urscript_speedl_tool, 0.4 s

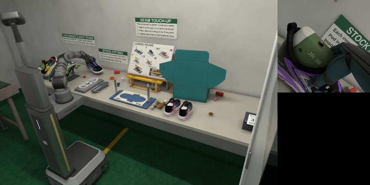R -569 800 2184, 4 96 29, 59 -26 76, 52, tips 13 2 106, 17 67 105, 4 65 105. Base. Camera 922, -3 48 87, 100 7 0

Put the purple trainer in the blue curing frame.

speedl(in_tool([0.009, 0.013, -0.053, -0.04, -0.01, -0.01]), a=5)
rq_move(139)
set_thumb([0.000, 0.000, 0.000])
set_index([0.000, 0.000, 0.000])
set_middle([0.000, 0.000, 0.000])
set_base([0.000, 0.000, 0.000])
